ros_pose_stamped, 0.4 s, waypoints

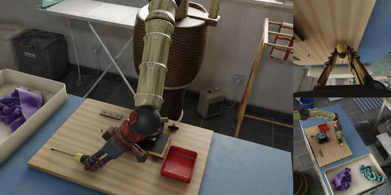R 799 67 57, 6 -60 -80, 100 9 0, 32. Camera 1292 459 759, -74 -33 -59, -44 90 4
pose: {position: {x: 0.7993, y: 0.0666, z: 0.0573}, orientation: {x: 0.640, y: 0.701, z: -0.212, w: 0.234}}
gripper: {position: 0.0323}

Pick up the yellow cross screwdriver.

pose: {position: {x: 0.7987, y: 0.0670, z: 0.0796}, orientation: {x: 0.640, y: 0.700, z: -0.212, w: 0.234}}
gripper: {position: 0.0000}
